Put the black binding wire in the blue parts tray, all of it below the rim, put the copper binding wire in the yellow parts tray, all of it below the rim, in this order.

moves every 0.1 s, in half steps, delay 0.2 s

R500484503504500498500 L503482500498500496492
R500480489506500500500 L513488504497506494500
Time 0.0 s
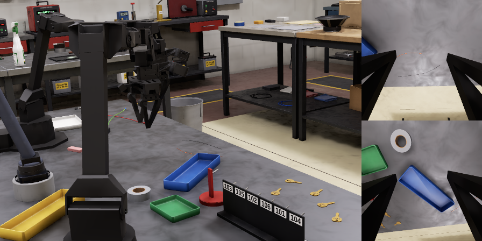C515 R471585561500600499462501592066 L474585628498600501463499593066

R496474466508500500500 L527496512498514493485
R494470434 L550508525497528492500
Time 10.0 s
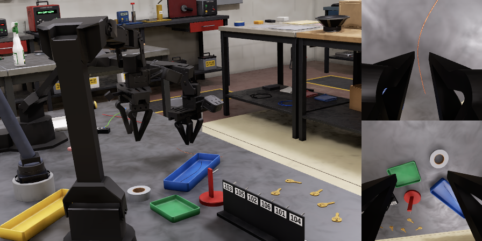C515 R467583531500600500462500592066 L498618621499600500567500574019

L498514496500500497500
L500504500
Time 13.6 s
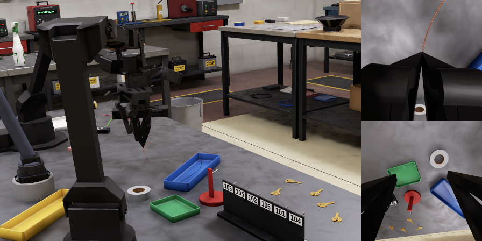C515 R467583531500600500462500592066 L466609592500600500600500492000

L501502501490510490500
L503532503491510492500
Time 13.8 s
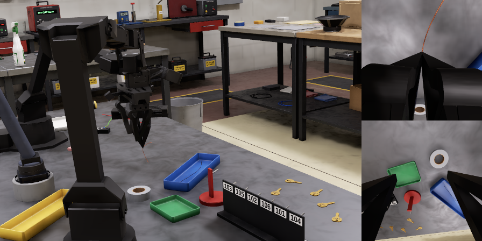C515 R467583531500600500462500592066 L466609592500600500600500492000

L504548501494508495500
L504548501497504497500
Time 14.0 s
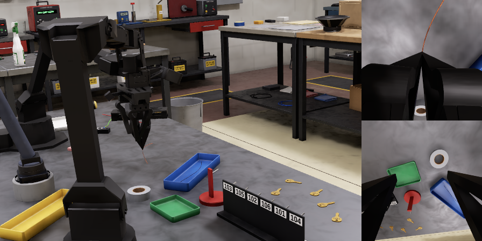C515 R467583531500600500462500592066 L466611592501600499599499489000

L501548501499502499513
L499532501
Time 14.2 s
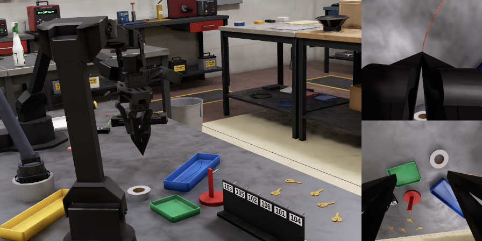C515 R467583531500600500462500592066 L466615592502600498599497487000

L500514500
hold
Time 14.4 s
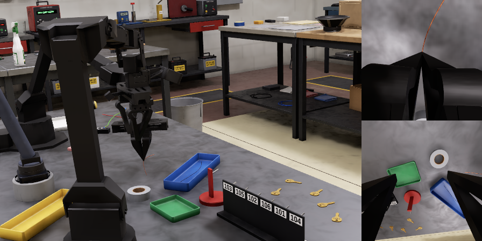C515 R467583531500600500462500592066 L466620592502600498599498486000

hold
hold
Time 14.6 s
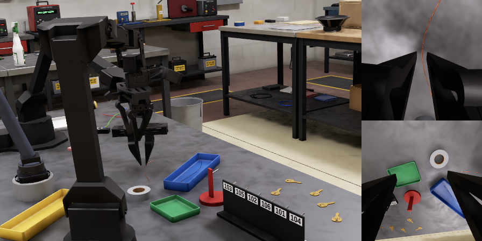C515 R467583531500600500462500592066 L465622592502600498599498486013

L504470501
R500488506506500500492 L506442503496500496500
R501492528507494498500 L507392501494500495500
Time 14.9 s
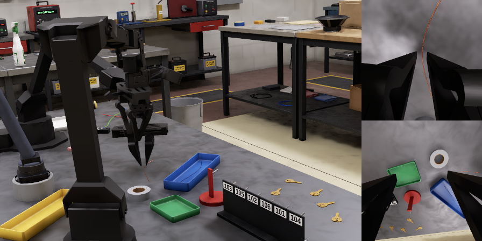C515 R467583531500600500462500592066 L465622592502600498599497486013

R500498561507484498489 L506340500491500489500
R500510605507468498500 L481318515491500489500
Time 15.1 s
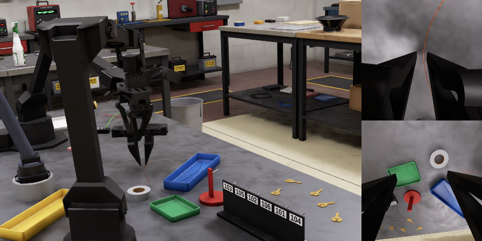C515 R467583531500600500462500592062 L465622593501600499599499486013

R499524639506452497492 L446330540493500493500
R496536656506438497500 L414364565496500496500
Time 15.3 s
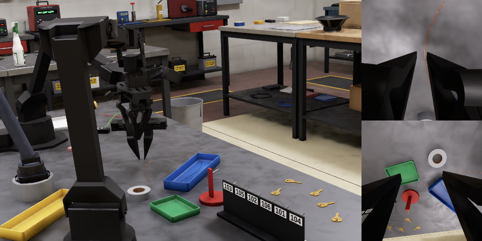C515 R467583533500600501459499591051 L465615594501600499599499486013

R494542661506430497492 L391398584
R492544657506426497500 L380424593
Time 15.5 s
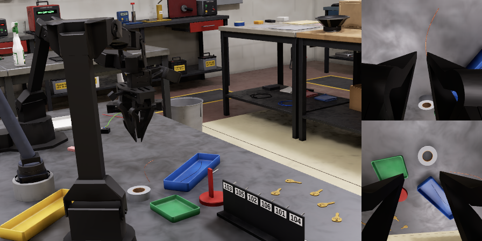C515 R467585542500600501449499586043 L462603596502600497599497486013

R493542653506426497492 L376438597497500497500
R492544649504426496500 L380450593497500497500
